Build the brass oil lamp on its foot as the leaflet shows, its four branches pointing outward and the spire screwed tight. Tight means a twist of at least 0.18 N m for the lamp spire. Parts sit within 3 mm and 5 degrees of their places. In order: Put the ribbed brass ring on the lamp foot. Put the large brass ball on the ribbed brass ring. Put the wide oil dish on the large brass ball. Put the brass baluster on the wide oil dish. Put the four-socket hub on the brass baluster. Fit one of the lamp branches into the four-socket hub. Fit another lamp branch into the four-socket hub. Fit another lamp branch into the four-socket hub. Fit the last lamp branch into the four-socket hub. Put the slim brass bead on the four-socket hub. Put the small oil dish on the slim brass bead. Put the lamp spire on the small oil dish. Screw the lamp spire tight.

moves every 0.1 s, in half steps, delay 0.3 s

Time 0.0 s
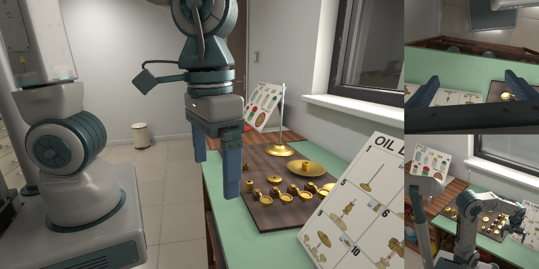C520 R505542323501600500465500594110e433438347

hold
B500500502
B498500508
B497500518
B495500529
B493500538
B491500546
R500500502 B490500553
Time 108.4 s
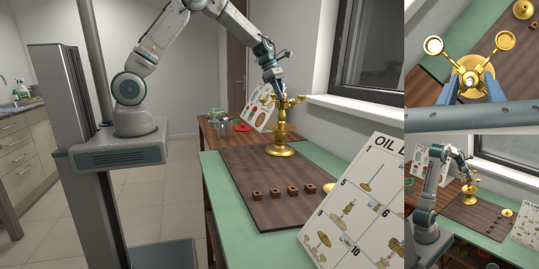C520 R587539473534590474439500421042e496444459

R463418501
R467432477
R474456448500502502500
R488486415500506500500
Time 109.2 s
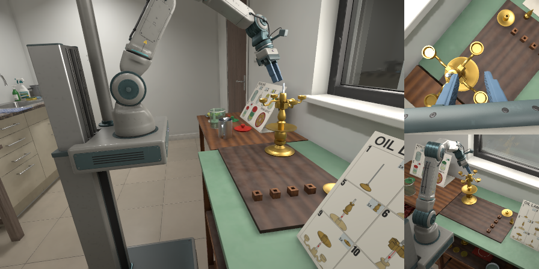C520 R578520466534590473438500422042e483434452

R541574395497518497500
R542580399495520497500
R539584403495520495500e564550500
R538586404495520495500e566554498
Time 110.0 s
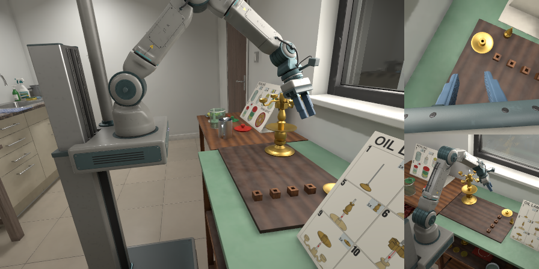C520 R591549419529587461420500440042e501446444

R532592413497516497500
R531592417497514497500
R527590426497510497500
R519576449499506498500
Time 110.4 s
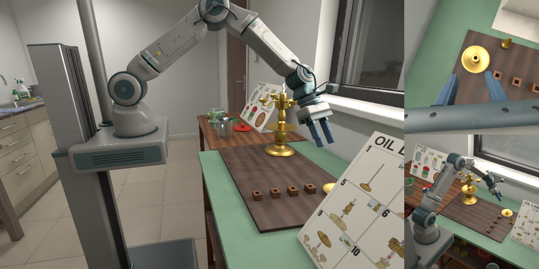C520 R598567400525586455413500451045e514461441

R512556470
R505530487
hold
hold
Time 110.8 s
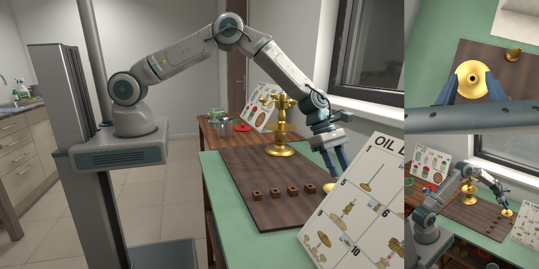C520 R603585387523585452410500457045e524477434

R500498502
hold
hold
R500516500
R500532500
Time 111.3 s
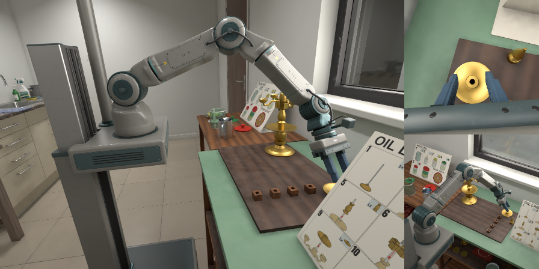C520 R603587386523585452410500457045e525481433

R500542500
R500538500
R500528500
R500518502
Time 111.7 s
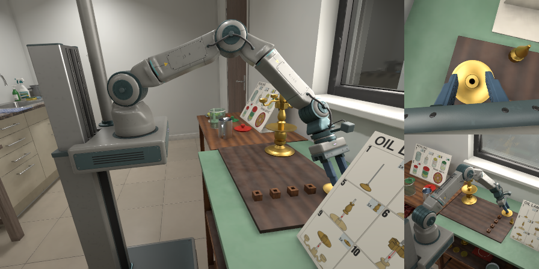C520 R603591386523585452410500457045e526483433

hold
hold
hold
R500502500500500500460
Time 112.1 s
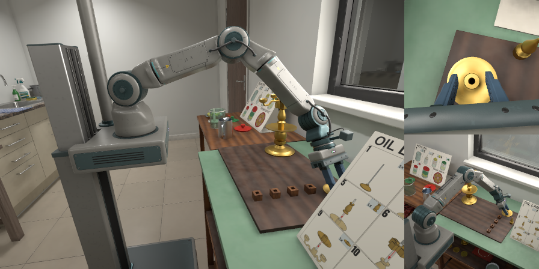C520 R604596386523585452410500457045e528487434

R500502500500500500460
R500500500500500500460
R500500500500500500490
R500500500500500500490
R500500500500500500490
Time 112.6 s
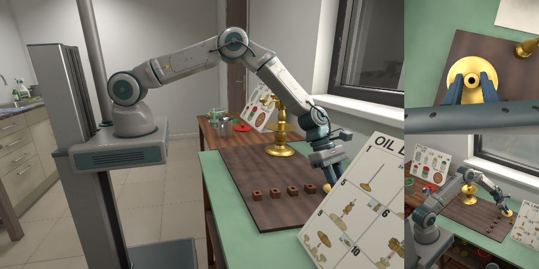C520 R604597386523585452410500457025e528488434

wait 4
R499478504
R499452514
R497422536500498500500
R491406560500496500500
R489396576500492500500
R488392581500490500500
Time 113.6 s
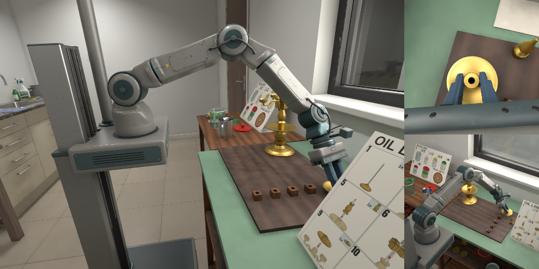C520 R603594387523585452410500457025e527484434

R486390581500488500500
R486390581500484500500
R485390583500482500500
R484390581498482500500e440432526
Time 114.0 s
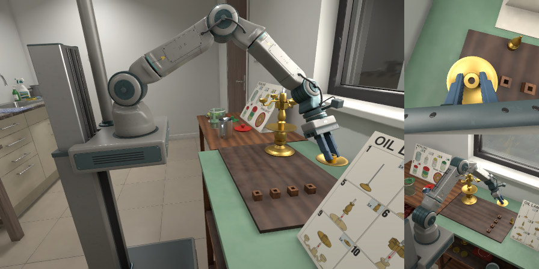C520 R602573401526585454412501452025e519468441

R482390580498482500500e439436522
R481390582500480500500e438442515
R481392584500480500500
R481396586500480500500
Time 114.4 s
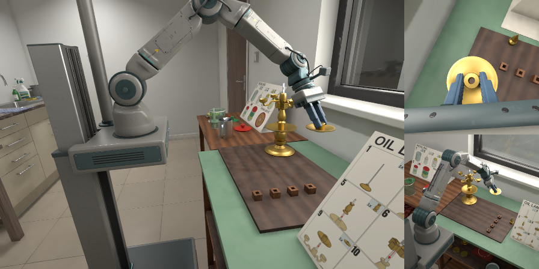C520 R599551418531585457418501443025e507453446

R478404596500482500500
R477414601500484500500
R476432612500484500500
R474454619500484500500
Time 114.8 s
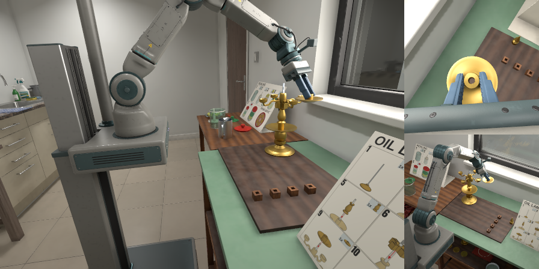C520 R595529435537584461427500432025e495442449

R476480613500488500500
R479500600500492500500
R485514566
R491518535500498500500
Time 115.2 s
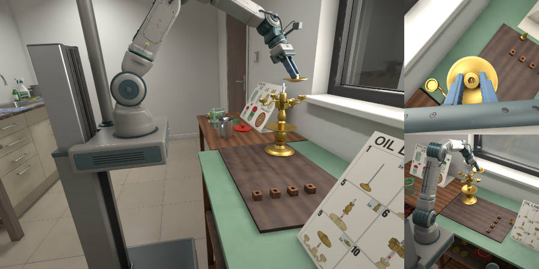C520 R591516454540585465434500425025e487437453

R498512510
hold
R500500500
hold
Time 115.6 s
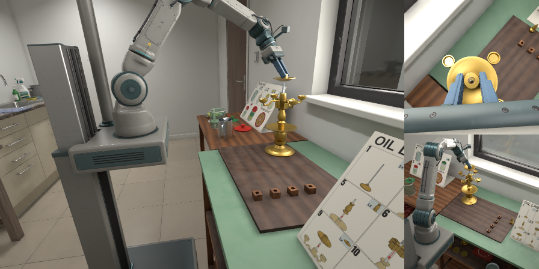C520 R588517472542585467438500421025e487438459

hold
R498502500
R498506500
R498510500
R500510500
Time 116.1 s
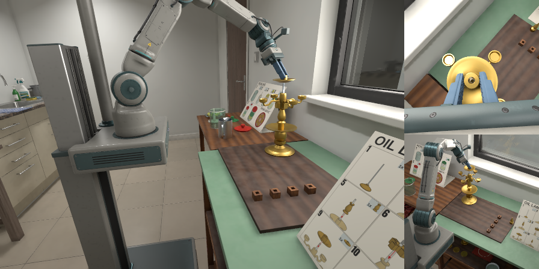C520 R588518473542585467438500421025e487438459

R500510500
R500508500
hold
hold
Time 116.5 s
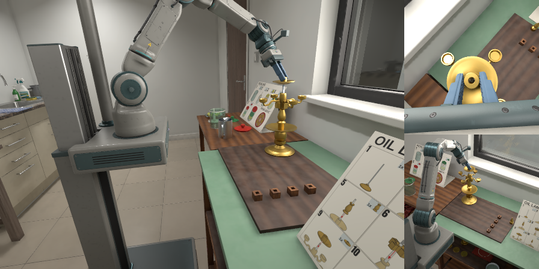C520 R587520473542585467438500421025e487439459

hold
hold
R498522500
R498544500
R500544500
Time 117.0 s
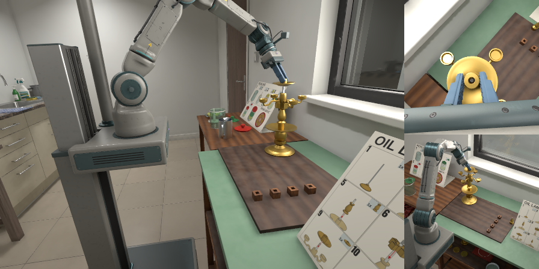C520 R587521473542585467438500421025e488439460

R500526500500500500514
R499508498
hold
hold
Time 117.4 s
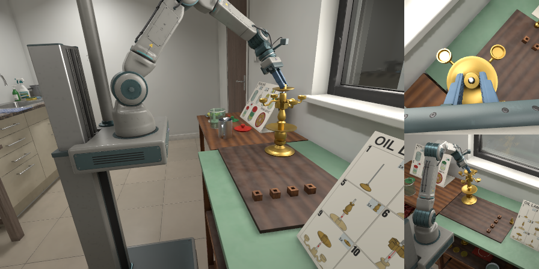C520 R588528473542585467438500421025e490441461

hold
hold
R490480508
R480460514
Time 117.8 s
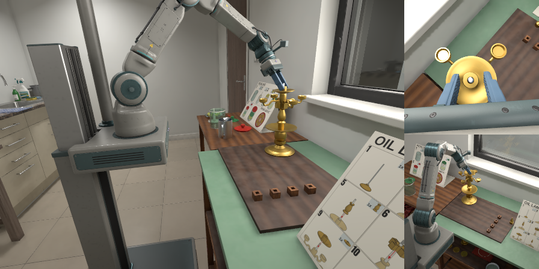C520 R588529473542584467438500421039e490441461

R472450503
R470458478
R471470435
R471482400500504502500
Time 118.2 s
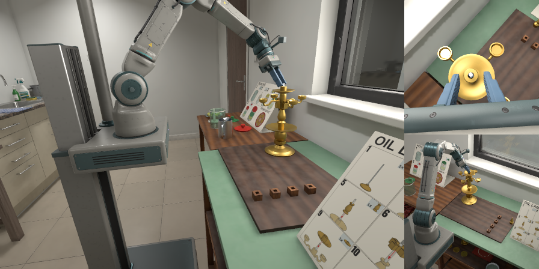C520 R585524474543584467438501421039e488439461

R477506377501510502500
R488534373502518500503
R502560377500526500500
R509576383500530502500
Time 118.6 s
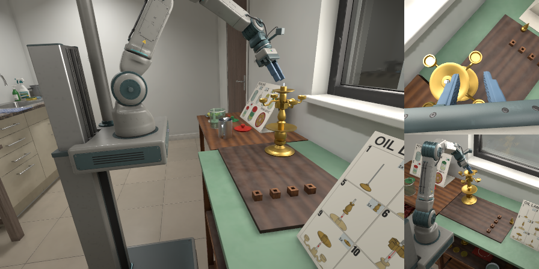C520 R579519460542585466437500422039e480433454

R515584390501532502500
R517586393502536500500
R517584391500538500500e571548497
R517584391500536500503e572552491
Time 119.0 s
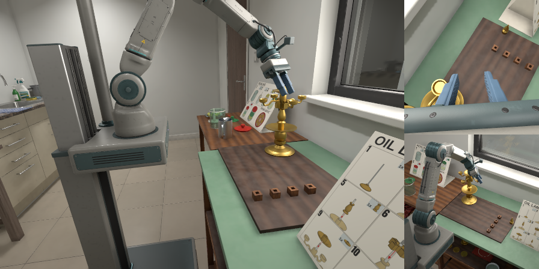C520 R579531435534585460424500435042e483434449

R516580388502536500500e571556481
R514578386502534500500
R512576386502532500500
R512574386500528500500
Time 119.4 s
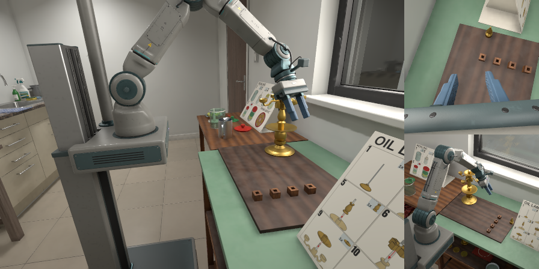C520 R582549413523586454410500456045e498443447

R513572384500522500500
R512572386500514500503
R513570392500508500500
R510566403
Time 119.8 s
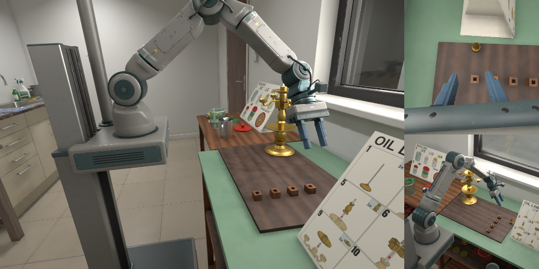C520 R584564390512586451403500477045e511456439

R507554432500500498500
R504540460
R503520486
hold
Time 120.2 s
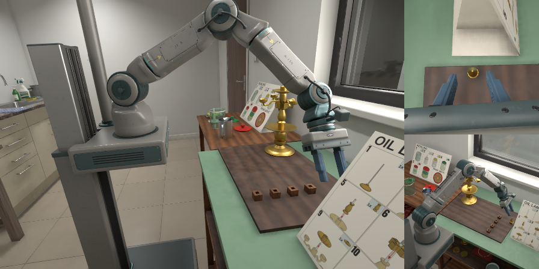C520 R586578368509586451402500482048e519469426

R500500502
hold
R500502500
R500518500
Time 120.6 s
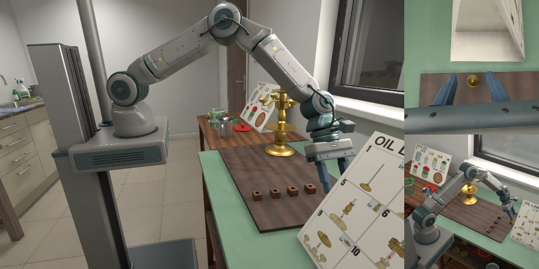C520 R587582365509586451402501482048e521474423

R500538500
R500554500
R500556500
R498554500
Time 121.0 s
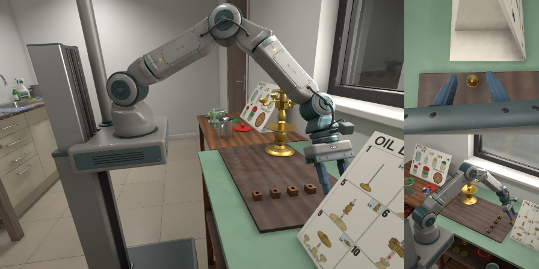C520 R586585365509586451402500482048e522475423

R500546500
R500532500
R500518500
hold
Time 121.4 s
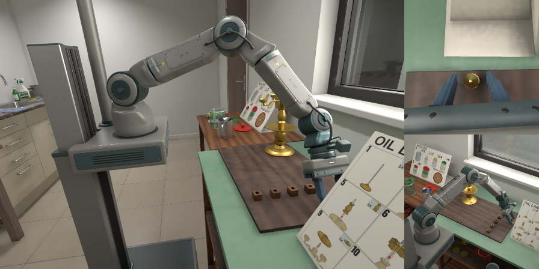C520 R587596365510586451402501482048e525482423

R500502500
hold
R500500500500500500460
R500500500500500500460
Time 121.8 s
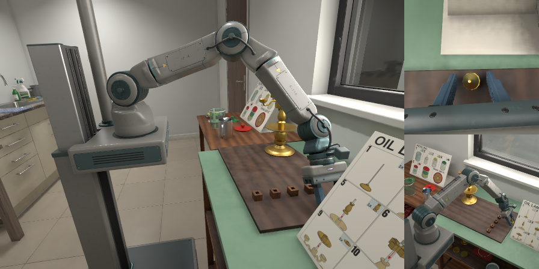C520 R587599365510586451402501482048e526486423

R500500500500500500460
R500500500500500500490
R500500500500500500490
R500500500500500500490
hold
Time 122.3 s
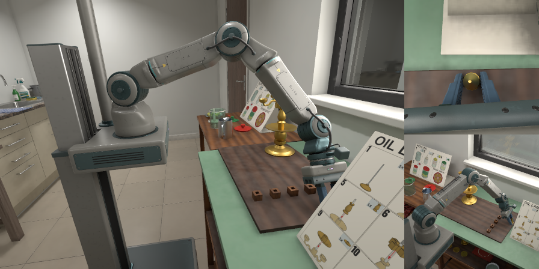C520 R587599365510586451402501482028e526486423

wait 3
R499482506
R498462516
R498440541
R495430569
R496420592
R495416602
R495414604
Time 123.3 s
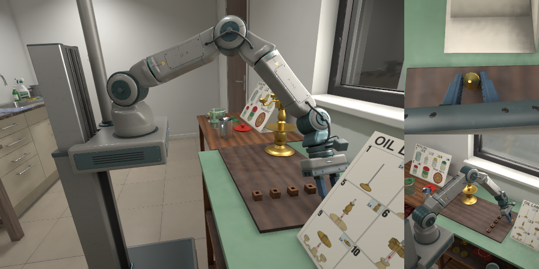C520 R586593368510586451402501482028e525480425

R494414606e460440562
R495412604500494502500
R497410600500488502500
R501406595500474500500
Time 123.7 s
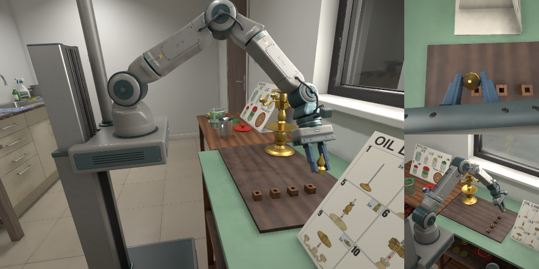C520 R586579386510586451402501482028e518466437

R505402594500462500500
R506398590500450500500
R509396589500444500500
R509396589500438500500
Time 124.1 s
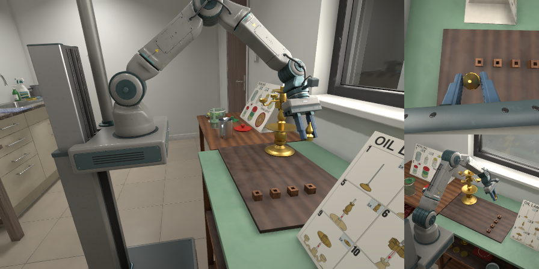C520 R586558409514586452404500473028e508454447

R510398593500436500500
R507406603500438500500
R507418613502440500500
R502440622502444500500
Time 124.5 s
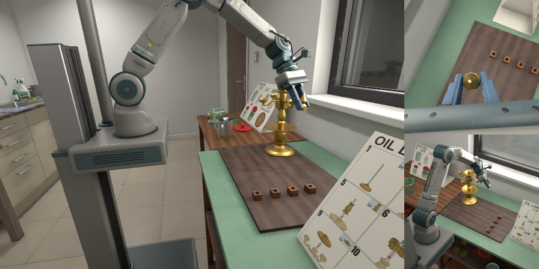C520 R587537427531586460421500439028e494441447

R499462628500450500500
R494484622500462500500
R494496608500474500500
R495508571
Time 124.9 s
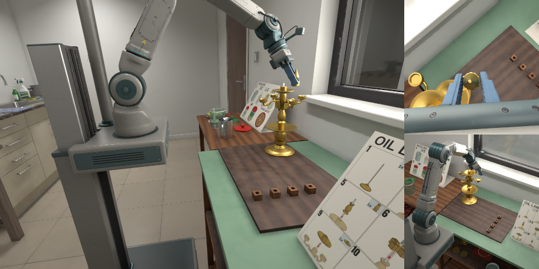C520 R589520450545586477453500412028e485434445

R497512538
R499510512
R500504502
hold
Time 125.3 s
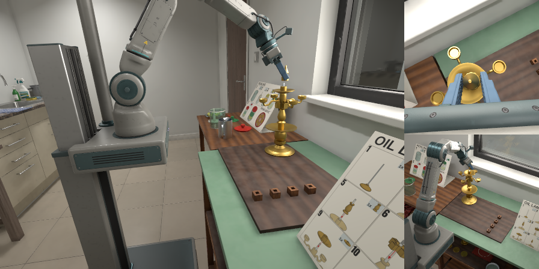C520 R588519471548586486472500404028e484435449

R499500498500498500500
hold
R500498500
hold
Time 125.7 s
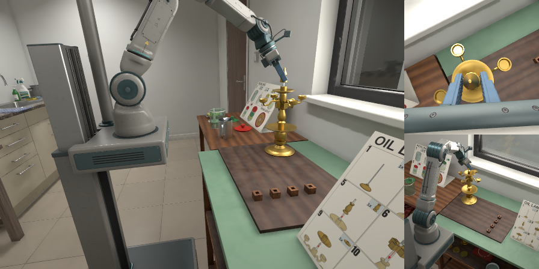C520 R588520473548586486472500404028e485435450

R500504500
R500508500
R500510498
R500510500
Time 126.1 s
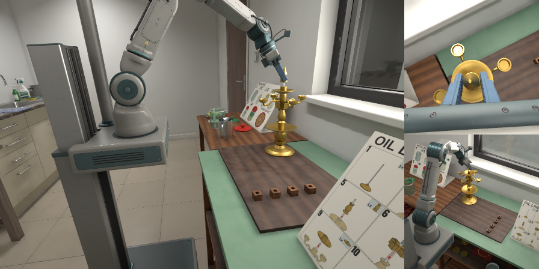C520 R588520473549586486473500404028e485435450

R498510500
R498508500
R500504500
hold
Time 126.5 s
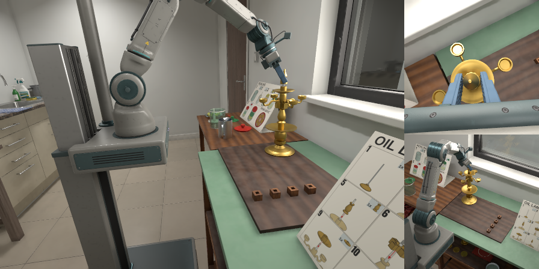C520 R588522473548586486473500404028e486435450

hold
R498502500500502500513
hold
R500502500500500500500
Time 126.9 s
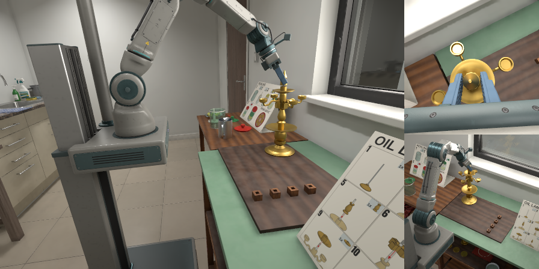C520 R588523473549586486473500404028e486436450

hold
R500500500501496502500
R500500500502490509500
R500500500504482516500
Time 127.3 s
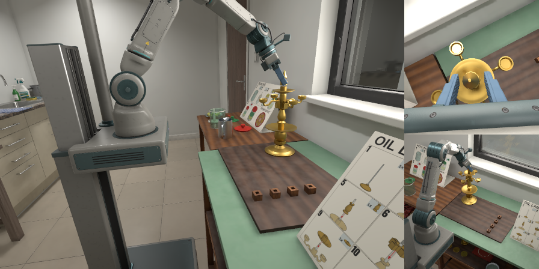C520 R588524473549586486472500404041e486436451

R500502502505476522500
R500502502504474526500
R497502503501472527500
R497502503501472527500e533520482
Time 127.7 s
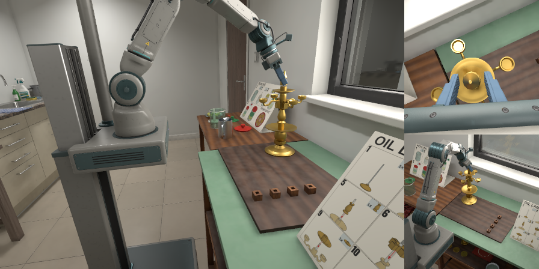C520 R588524473545589490479500402041e488436448

R496502501501472527500
R498500501499472527500
R498500500498472526500
R498502500496474524500
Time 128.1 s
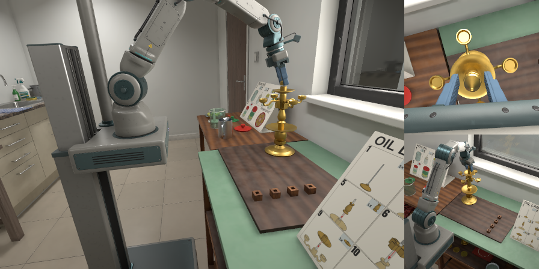C520 R587524474529596499498500400041e494440442

R499502498497476520500
R499500498496482516500
R499500498497486514500
R498500501498492508500
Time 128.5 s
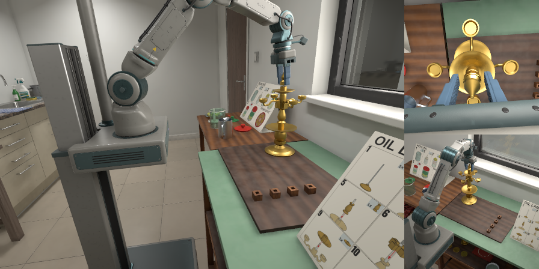C520 R587524474511599502517500401041e502446440

R498500500499496504500
hold
hold
R500500500500500500460
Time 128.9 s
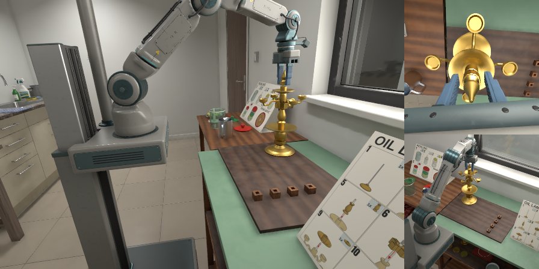C520 R587525473501600500527500404041e506450440

hold
R500500500
hold
hold
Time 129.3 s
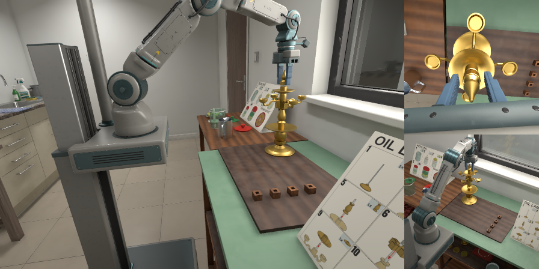C520 R586524473501600500528500404041e506450440

hold
R500500500500528500500
R500500500500560500500
R500500500500590500500
R500500500500606500500
